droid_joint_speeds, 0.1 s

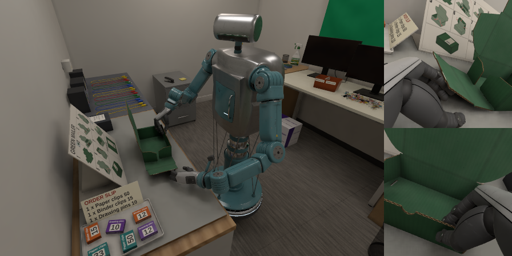R joints 33 19 -42 116 13 -83 67, 492 -50 862, 4 40 -92, 99 -16 -2, 0, tips 15 39 124, 21 50 125, 5 52 125. L joints 16 31 0 80 99 -60 -4, 508 246 838, -4 -92 -40, -100 5 0, 33, tips 15 -23 124, 21 -71 126, 4 -71 125. Torso joints 282. Base. Camera 719 895 1493, -33 -78 -54, -92 40 -1

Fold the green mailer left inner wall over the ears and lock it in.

[0.00, 0.00, 0.00, 0.00, 0.00, 0.00, 0.00, 1.00, 0.000, 0.000, 0.000, 0.000, 0.000, 0.000, 0.000, 0.000, 0.000, 0.04, 0.16, -0.04, 0.37, -0.17, 0.06, 0.44, 0.65, 0.000, 0.000, 0.000, 0.009, 0.001, 0.000, 0.000, 0.000, 0.000, -0.001, 0.000, 0.000, 0.00]
